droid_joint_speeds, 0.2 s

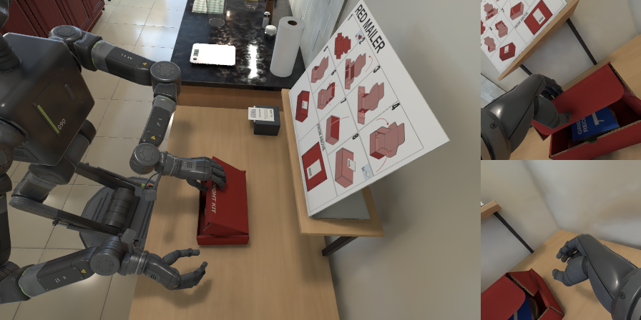R joints 2 46 -3 115 10 -39 110, 534 -347 933, 74 53 -42, 61 -79 7, 24, tips 15 27 124, 21 67 126, 4 66 125, -12 67 122, -28 69 109. L joints 85 -7 -94 83 19 -96 97, 541 -132 963, 44 6 -89, -89 -11 -45, 39, tips 16 -21 124, 21 -75 125, 4 -75 126, -12 -74 122, -27 -76 109. Torso joints 281. Base. Camera 609 -492 1647, 1 57 -82, 99 9 7

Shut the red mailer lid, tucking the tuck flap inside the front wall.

[0.18, 0.38, 0.00, -0.33, 0.46, 0.22, -0.07, 0.74, 0.000, 0.000, 0.000, 0.000, 0.000, 0.000, 0.000, 0.000, 0.000, 0.000, 0.000, 0.000, 0.000, 0.000, 0.000, -0.41, -0.08, -0.32, 0.10, -1.00, -0.30, 0.25, 0.61, -0.005, 0.004, 0.000, 0.000, 0.000, 0.000, 0.000, 0.000, 0.000, 0.000, 0.000, 0.000, 0.000, 0.000, 0.000, 0.001, 0.000, 0.000, 0.00]
